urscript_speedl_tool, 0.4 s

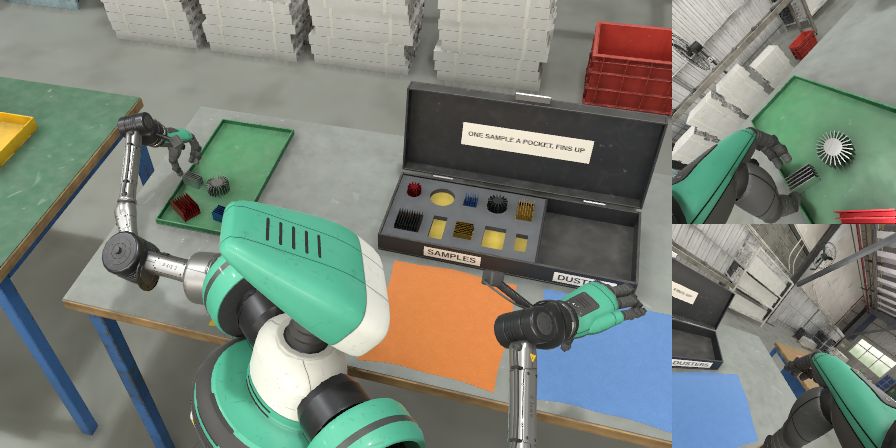R 355 938 678, 37 90 22, 78 -43 45, 96, tips 15 -12 123, 21 106 124, 4 106 125, -13 107 122, -28 104 102. L -454 1180 1386, -1 100 -1, -52 -1 -85, 38, tips 15 -20 125, 24 -73 126, 6 -73 125, -10 -40 66, -21 -39 59. Base. Camera 1253, -4 71 70, 100 6 0

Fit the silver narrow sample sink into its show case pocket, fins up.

speedl(in_tool([0.000, 0.000, 0.000, 0.00, 0.00, 0.00]), a=5) # right
rq_move(0) # right
set_thumb([0.000, 0.000, 0.000]) # right
set_index([0.000, 0.000, 0.000]) # right
set_middle([0.000, 0.000, 0.000]) # right
set_ring([0.000, 0.000, 0.000]) # right
set_little([0.000, 0.000, 0.000]) # right
speedl(in_tool([0.000, -0.007, 0.020, 0.00, 0.00, 0.02]), a=5) # left
rq_move(155) # left
set_thumb([0.000, 0.000, 0.000]) # left
set_index([0.000, 0.000, 0.000]) # left
set_middle([0.000, 0.000, 0.000]) # left
set_ring([0.000, 0.000, 0.000]) # left
set_little([0.000, 0.000, 0.000]) # left
set_base([0.000, 0.000, 0.000])
